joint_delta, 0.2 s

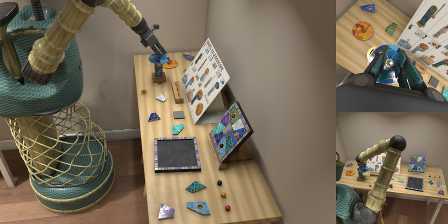R joints 143 17 49 126 -95 -38 -96, 631 74 987, 50 23 -84, 41 -91 -1, 26. Torso joints 523. Camera 607 -1490 1808, 3 78 -62, 100 -4 0

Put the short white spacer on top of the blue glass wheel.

R499500500500500500500501
